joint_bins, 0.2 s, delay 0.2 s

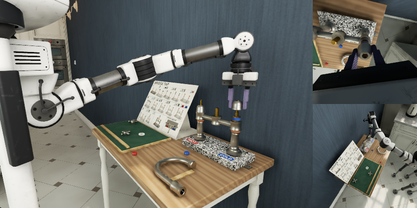R joints 16 106 87 51 78 103 110, 714 -448 223, -1 -1 -100, 0 -100 1, 38. Torso joints 535. Base. Camera -14 -577 372, 81 55 -20, 56 -83 -1

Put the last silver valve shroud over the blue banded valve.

125 124 130 134 130 123 125 0 128 128 128 128
